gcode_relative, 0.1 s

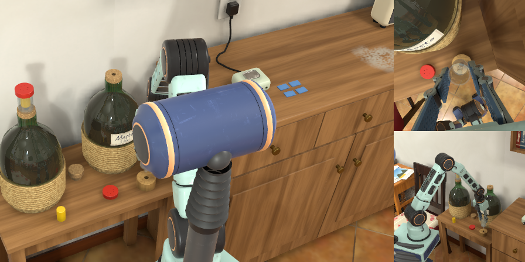R 448 -286 145, 16 -6 -98, -38 -93 0, 38. Base. Camera -465 710 1507, 44 -59 -68, -73 -67 11

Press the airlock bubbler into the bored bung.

G91 G1 X7.0 Y0.5 Z22.6 A0.0 B0.1 C0.2 S25.7
